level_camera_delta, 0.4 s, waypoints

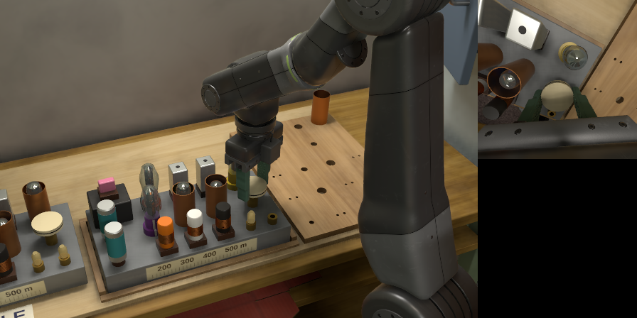R 33 678 846, 0 100 0, 61 0 79, 48. Base. Camera 1575, 1 59 81, 100 -1 0

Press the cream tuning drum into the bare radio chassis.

R501500500500500500511 B500500500
